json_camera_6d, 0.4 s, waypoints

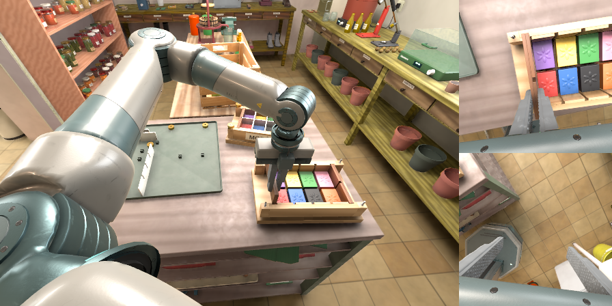R 526 267 289, 0 71 70, 83 40 -40, 128. L 128 95 583, 0 71 70, 100 -1 0, 11. Base. Head 34 45. Camera 1426, 0 -71 -71
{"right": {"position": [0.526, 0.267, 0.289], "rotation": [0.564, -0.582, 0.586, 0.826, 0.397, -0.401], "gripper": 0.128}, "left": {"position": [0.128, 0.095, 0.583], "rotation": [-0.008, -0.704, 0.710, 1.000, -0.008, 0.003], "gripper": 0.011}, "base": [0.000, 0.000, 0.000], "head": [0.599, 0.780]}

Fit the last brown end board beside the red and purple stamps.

{"right": {"position": [0.526, 0.267, 0.289], "rotation": [0.564, -0.583, 0.585, 0.826, 0.397, -0.401], "gripper": 0.128}, "left": {"position": [0.127, 0.100, 0.588], "rotation": [-0.009, -0.704, 0.710, 1.000, -0.008, 0.005], "gripper": 0.000}, "base": [0.000, 0.000, 0.000], "head": [0.599, 0.780]}
